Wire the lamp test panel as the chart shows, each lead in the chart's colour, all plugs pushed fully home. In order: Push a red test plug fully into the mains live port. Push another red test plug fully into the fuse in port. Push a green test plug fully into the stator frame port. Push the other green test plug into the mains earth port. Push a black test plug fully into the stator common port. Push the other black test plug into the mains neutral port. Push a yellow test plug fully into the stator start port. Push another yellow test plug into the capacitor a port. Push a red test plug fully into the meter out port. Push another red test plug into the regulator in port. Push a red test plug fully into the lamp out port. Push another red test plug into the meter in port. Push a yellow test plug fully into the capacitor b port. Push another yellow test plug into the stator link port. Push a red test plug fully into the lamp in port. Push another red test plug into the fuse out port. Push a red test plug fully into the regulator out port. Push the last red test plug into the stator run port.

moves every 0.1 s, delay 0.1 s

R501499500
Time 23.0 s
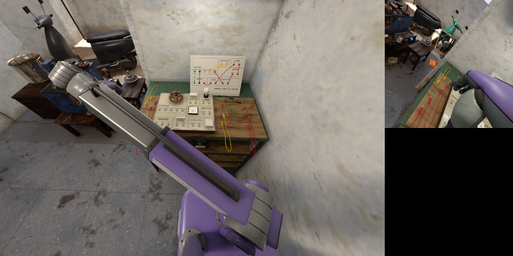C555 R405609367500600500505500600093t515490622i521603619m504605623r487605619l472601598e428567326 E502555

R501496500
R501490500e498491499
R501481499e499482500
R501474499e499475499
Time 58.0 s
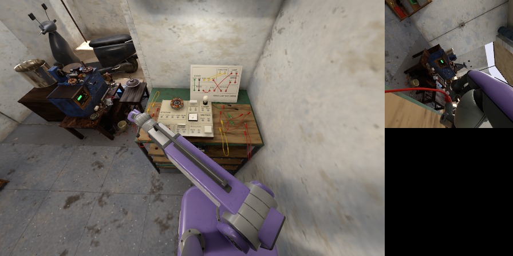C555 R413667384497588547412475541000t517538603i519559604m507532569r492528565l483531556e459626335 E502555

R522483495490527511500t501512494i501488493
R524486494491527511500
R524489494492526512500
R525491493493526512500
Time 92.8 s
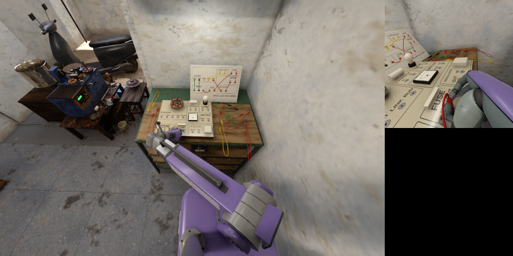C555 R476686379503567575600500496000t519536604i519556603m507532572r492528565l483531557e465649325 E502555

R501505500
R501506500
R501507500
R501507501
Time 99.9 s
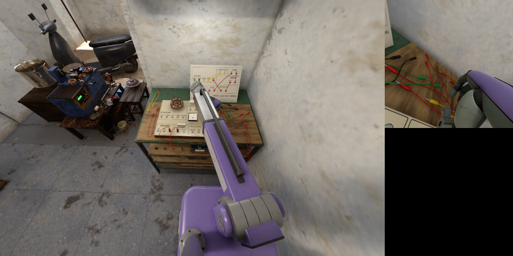C555 R546674412516597484596481478007t517529604i518566605m506536587r492532579l482533571e514627396 E502555

R553520516472490508500
R553521517473491509500
R551522516477492509500
R545522514481494507500
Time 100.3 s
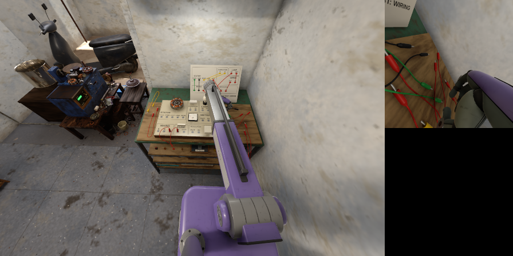C555 R567683418509586450599488497007t517529604i518566605m506536587r492532579l482533571e533637413 E502555

R530522508488496505500
R514519504494498503500
R504512500
hold
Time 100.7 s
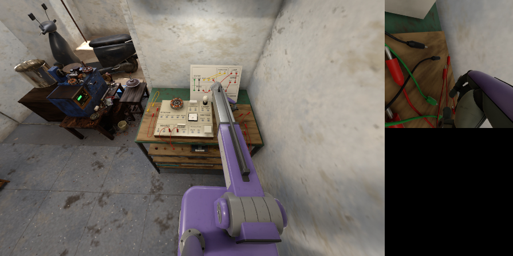C555 R577691421506577437600495503007t517529604i518566605m506536587r492532579l482533571e546646423 E502555

hold
hold
hold
R500505499500498500500
R500512498500496500500
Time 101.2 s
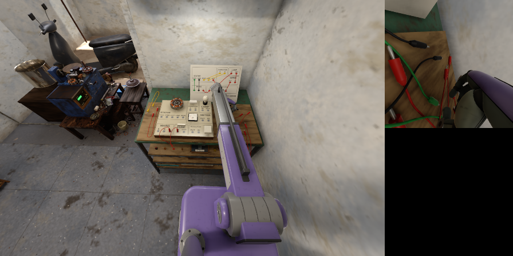C555 R577692421506578437600495503007t517529604i518566605m506536587r492532579l482533571e546647423 E502555

R500516498500496500500
R501516499500497500500
R501514499500498500500
R501511499
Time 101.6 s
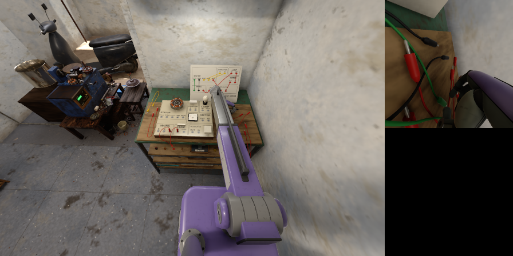C555 R577697421509577437600495508007t517529604i518566605m506536587r492532579l482533571e545653422 E502555

R501508499
R501506499
hold
Rt502500500
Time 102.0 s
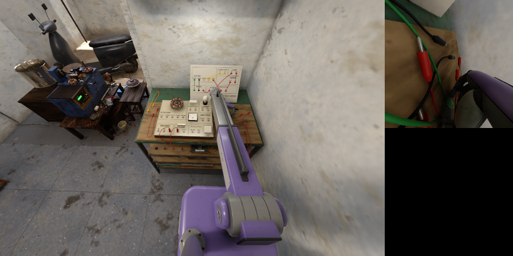C555 R577701421510577437599495509007t516529604i518566605m506536587r492532579l482533571e545656422 E502555

Rt502503500i500496499
Rt502505500
Ri501495499
Ri501496499
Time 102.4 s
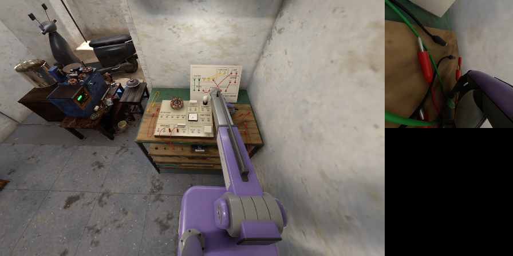C555 R577701421510578438599495509005t516530604i518564605m506536586r492532579l482533571e545656422 E502555

Rt502499500i501496499
Ri501496500
R501502498500500500500i500496500
Ri500496499
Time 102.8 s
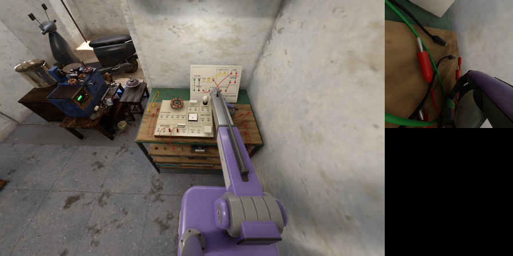C555 R577701421510578438599495509003t516530604i519560604m506536586r492532579l482533571e545656422 E502555

Ri500495499
hold
Ri501496499
Ri501495499
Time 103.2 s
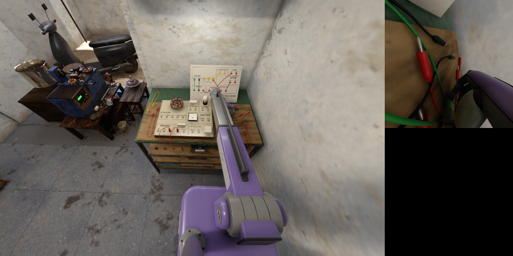C555 R577701421510578438599495509002t516530604i519557604m506536586r492532579l482533571e545656422 E502555

hold
Ri500495498
Rt501503499i500497498r500500499
Rt502511496i502491494m500499497r500499496l501499497
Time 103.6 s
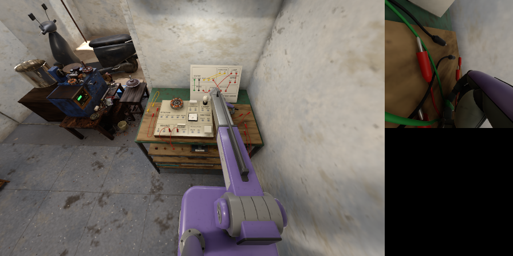C555 R577701421510578438599495509000t516530604i520554603m506536586r492532579l482533571e545656422 E502555

Rt503517492i503486489m500498496
Rt503518491i504484487m500498496r500499496l502499496
Rt503518490i504483486m500498496r500499496l502500496
Rt503518489i504482485m500498496r500499496l502500496
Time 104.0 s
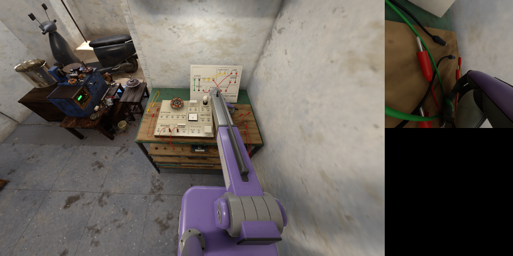C555 R577701421510578438599495509000t516534604i520555604m506534582r492531575l483531567e545655422 E502555

Rm501499496r500499496l501499496
Rm501499496r500499496l501499496
Rt503517488m500499496r500499496l500499496
Rm500499496r500499496
Rm500499496r500499496l500500497
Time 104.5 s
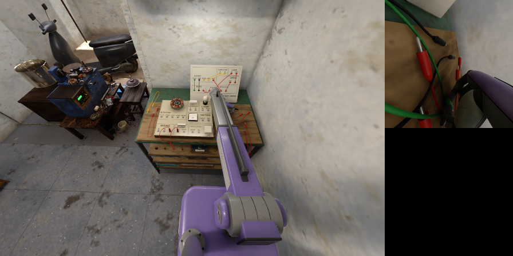C555 R577701421510578438599495510000t516535605i519555604m507533578r492529570l484531561e545655422 E502555

R502495498t503515489i504482485m500500496r500500496
R502483498t503514490i504483487r500500496
R497466498503501498500m500500497l501501499
R491451497507501496500t501509493i503487491m500500497r500500497
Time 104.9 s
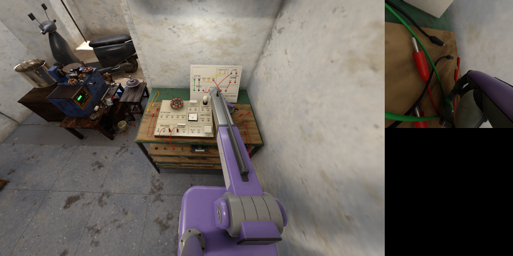C555 R577699421510578438599495509000t518535605i519555604m507532572r492528565l483530557e545653422 E502555

R485440495511502493500t500506495i502490493
R481433495514504492500m500501499
R478430495518505491500t500507494i502489492
R478430495521505490500t501508494i502487491l500500501
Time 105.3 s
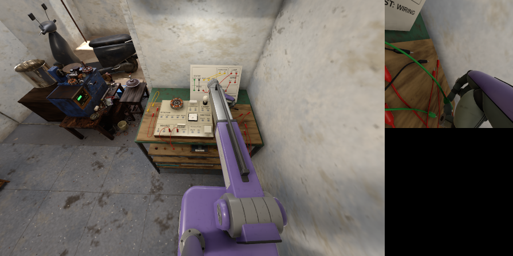C555 R571676420515585449599486505000t518535605i520555604m507532569r492528564l483531556e538633416 E502555

R478430494523506490500t501509493i502486490
R477430494525506491500t501511492i503485489
R475432494527506492500t501512491i504485488
R472432494528506493500
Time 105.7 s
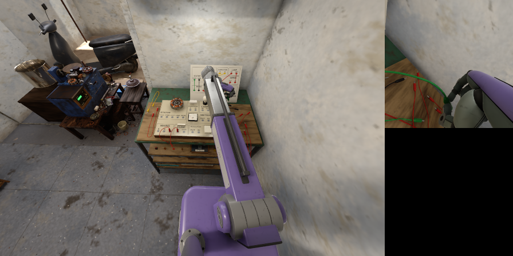C555 R564653420522593472597475493000t519535605i519555604m507533570r492528564l483531556e527610405 E502555

R467436494529506494500
R462440494529506496500
R454445494530505498500
R448451493529504500500
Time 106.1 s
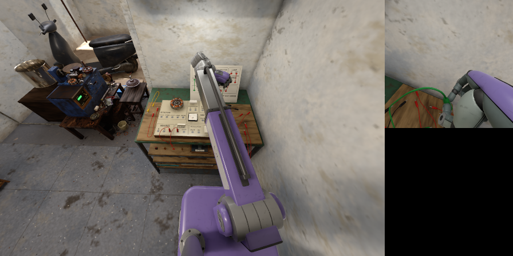C555 R552626419530595507593472475000t519535606i519555604m507533570r492528564l483531556e514589393 E502555

R441460493529503502500
R435469493528503503500
R431480493526501505500
R429490493523499506500
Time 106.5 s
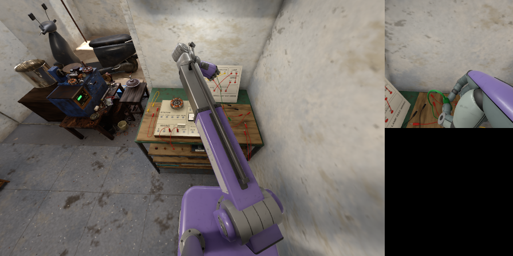C555 R527607418531583546591488460000t520535606i519555604m507533570r492528564l483531556e494577380 E502555

R428496493521497507500
R428499493518495507500
R428499493513492507500
R428500493508488505500
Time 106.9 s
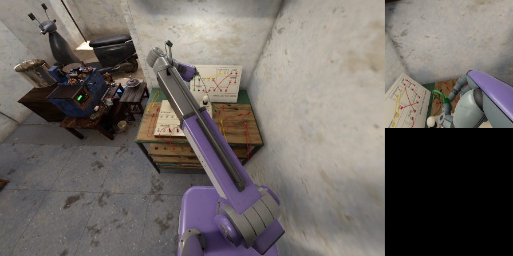C555 R498604416523568570592508462000t520535606i519555604m507533570r492528564l483531556e473577369 E502555

R428502493504485503500
R430507493501483501500t499513490i504485489
R441524492500482501500
R455546490499482501500
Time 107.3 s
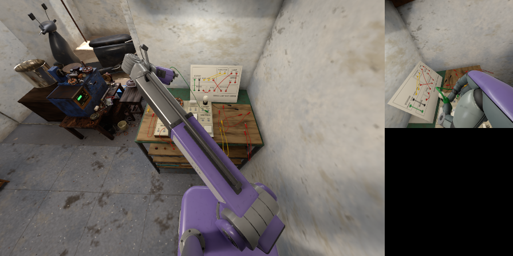C555 R469604414507563577597514480000t520535606i519555604m507533570r492528564l483531556e454578361 E502555

R470561489500483501500
R478568488500483500500
R483570488499484500500
R486572489499485500500
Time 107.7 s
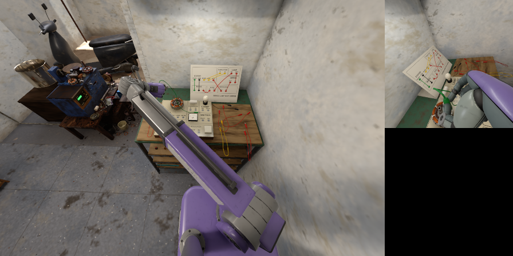C555 R453626410489563577599514502000t519535606i519555604m507533570r492528564l483531556e449597351 E502555

R487572489499487501500
R488571489499488501500
R489567490499489500500
R491562492499491500500
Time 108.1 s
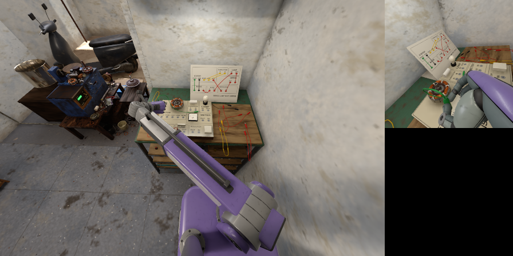C555 R447655406476563573597514520000t519535606i519555604m507533570r492528564l483531556e451621344 E502555

R495551494499493500500
R498538496
R500521498
R501509499t499512490i503486490
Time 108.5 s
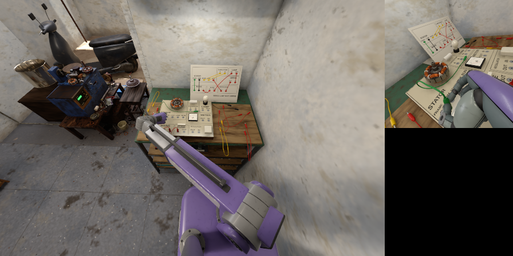C555 R444676404469564571595514529000t519535606i519555604m507533570r492528564l483531556e452639341 E502555

R501501499500499500500t499511491i503487491
Rt498507494i502490494l501500500
Rt498505495i502491495
hold
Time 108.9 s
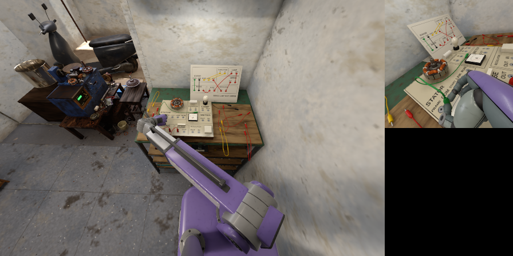C555 R443679404468564570594514530000t519535606i519555604m507533570r492528564l483531556e452641341 E502555

R501499502
R500500508500500499500
R499502515500500498500
R499505519500500497500
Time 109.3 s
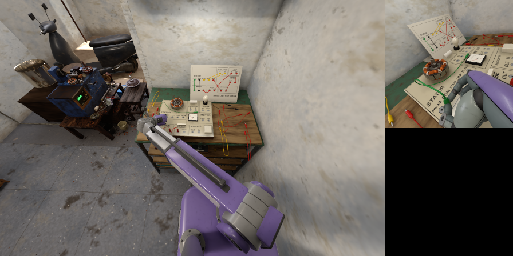C555 R443679405468564570594513530000t518536605i519555604m507533570r493528563l483531556e452641342 E502555

R499507518501500497500
R499507513
R500506508500500499500
R501505503500500499500
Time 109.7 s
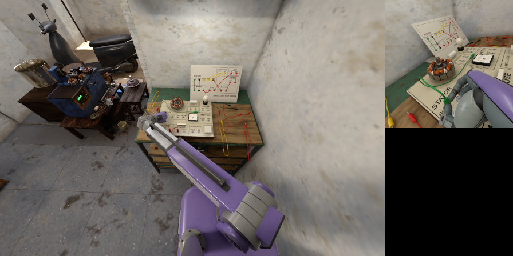C555 R443682412471565571595510530000t518536605i519555605m507533570r493528563l483531556e449644348 E502555

R501505501
R501503500
R501502500
R501501499
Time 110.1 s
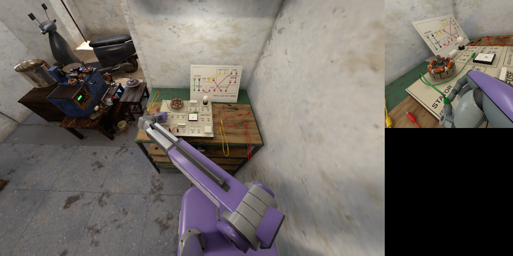C555 R443684413472565571595509530000t518536605i519555605m507533570r493528563l483531556e449646350 E502555

R501501499
R501501499
hold
Rt500506495i502490494l500500501
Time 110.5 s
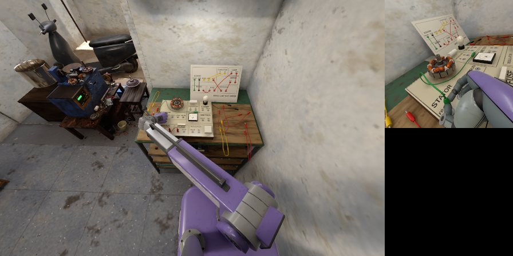C555 R443685413471565571595509530000t518536605i519555604m507533570r493528563l483531556e449647349 E502555

Rt500505495i502491494
hold
R501499500t499505495
hold
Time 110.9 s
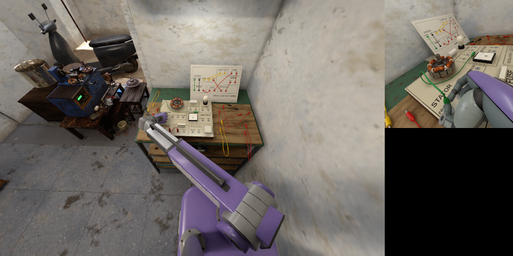C555 R443685413471565571595509530000t518536605i519555604m507533570r493528563l483531556e449647349 E502555

hold
hold
hold
hold
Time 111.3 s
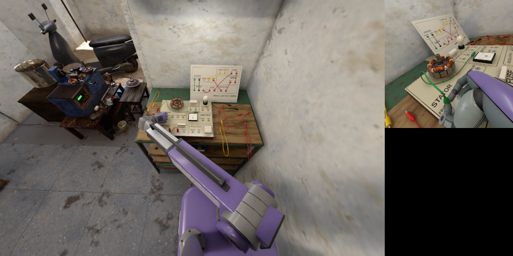C555 R443685413471565571595509530000t518536605i519555604m507533570r493528563l483531556e449647350 E502555

hold
hold
hold
R501500499
hold
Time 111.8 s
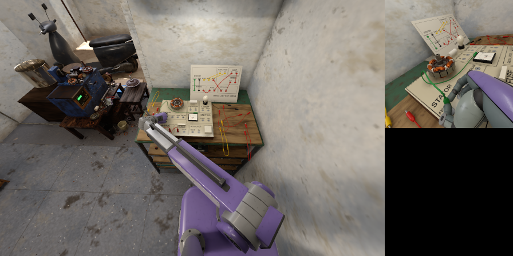C555 R443685413471565571595509530000t518536605i519555604m507533570r493528563l483531556e449647350 E502555

R501500500
R501500500
R501501500
hold
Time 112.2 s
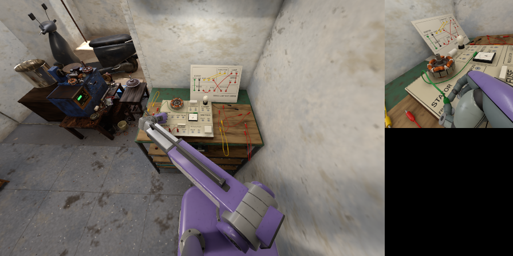C555 R442685413471565571595509530000t518536605i519555604m507533570r493528563l483531556e449648350 E502555

Rt499506495i502490494
Rt499507494i502489493
Rt499509493i502488492
Rt499510492i502487491
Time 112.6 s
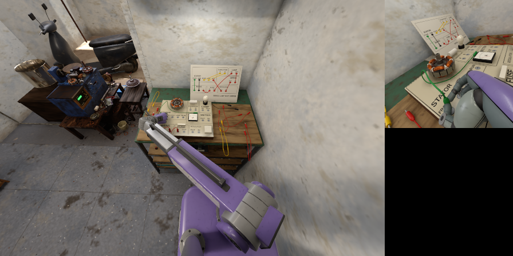C555 R442685413471565571595509530000t518536605i520555604m507533570r493528563l483531556e449648350 E502555

Rt500511491i502486490
Rt501515488i503483487
hold
R501500500
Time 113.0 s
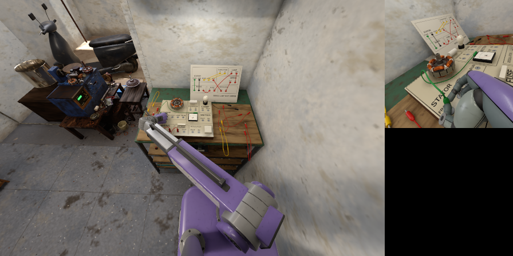C555 R442685413471565571595509530000t518536605i520555604m507533570r493528563l483531556e449648350 E502555

hold
hold
R501501500
hold
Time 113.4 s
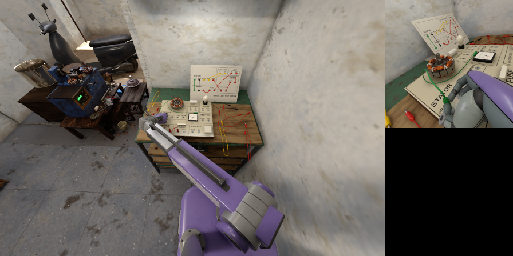C555 R443686413471565571595509530000t519535606i519555604m507533570r493528563l483531556e449648350 E502555

hold
R500501500
hold
R501502500
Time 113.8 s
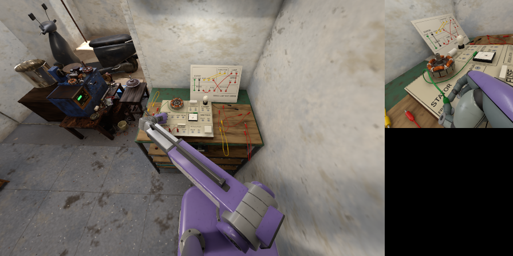C555 R442686413471565571595509530000t519535606i519555604m507533570r493528563l483531556e449648350 E502555

hold
hold
R500502500
hold
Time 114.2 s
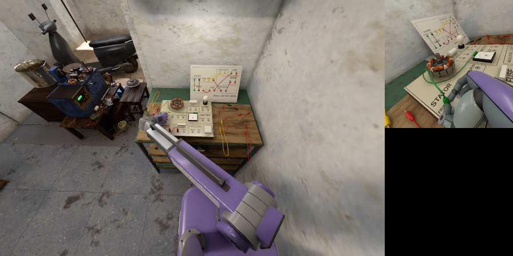C555 R443686413471565571595509530000t519535606i519555604m507533570r493528563l483531556e449648350 E502555

R501502500
R501501500
hold
hold
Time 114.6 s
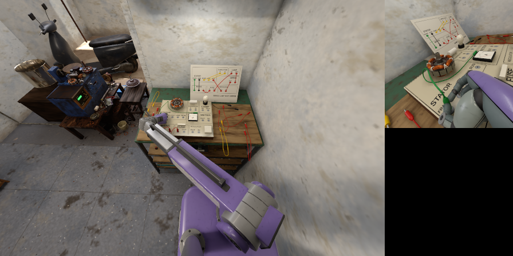C555 R443687413471565571595509530000t519536606i519555604m507533570r493528563l483531556e449649350 E502555

R501501500
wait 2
R501501500t499516487
hold
R501502500
hold
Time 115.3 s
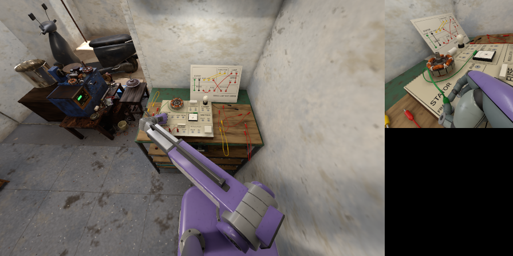C555 R443687413471565571595509530000t519536606i519555604m507533570r493528563l483531556e449649350 E502555

hold
R500500500
R500499500t500513492i503487491
Rt500505497i501495497r500500499
Rt500499500i500501500r500500499
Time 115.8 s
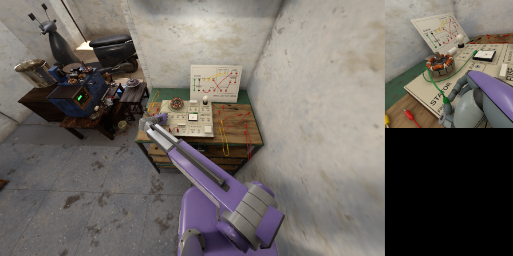C555 R442687413471565571595509530000t519536606i519555604m507533570r493528563l483531556e449649350 E502555

Rr499500500
Rt500499500r499500500
Rt500499500i500501500r501500500
Rt500496500i499502500r501500500
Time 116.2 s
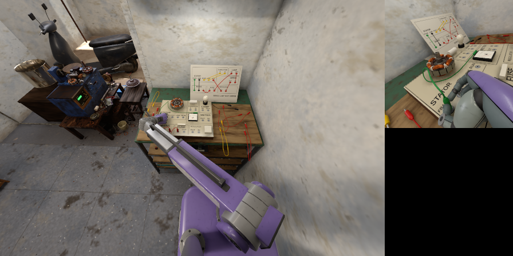C555 R442687413471565571595509530000t519534606i519557604m507533570r492528564l483531556e449649350 E502555

Rt500493499i499508501m500500504r500500503l500500504
Rt499493500i498510501m500501505r499499505l500500505
Rt499498498i499506500m499502511r499501509l500501509
Rt499502499i500501500m500501506r499501506l500500505
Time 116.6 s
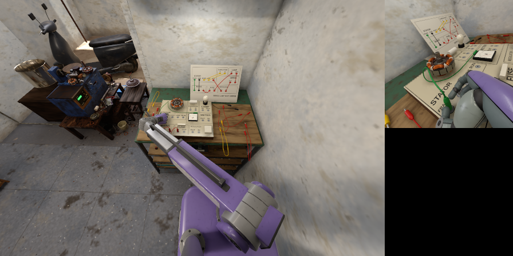C555 R442687413471565571595509530005t519528606i518564605m507533573r493528567l483531559e449649350 E502555

Rt499504499m500500507r499501504l500500506
Rm500501506r500501503l500500505
Rr500501503
Rr500501502
